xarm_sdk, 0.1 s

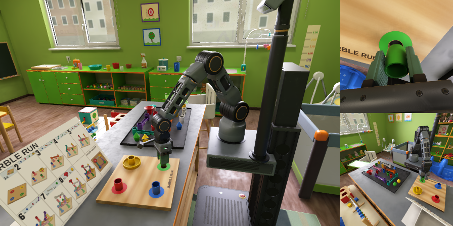R 379 276 63, 0 1 -100, 61 -79 0, 33. Base. Camera 144 996 624, 24 -89 -40, -97 -24 -4
arm.set_servo_cartesian([379.2, 275.6, 62.9, -179.7, -0.3, 37.8])
arm.set_gripper_position(296)
base.move(0.0, 0.0, 0.0)

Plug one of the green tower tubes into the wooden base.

arm.set_servo_cartesian([378.2, 276.7, 55.0, -179.7, -0.3, 37.8])
arm.set_gripper_position(4)
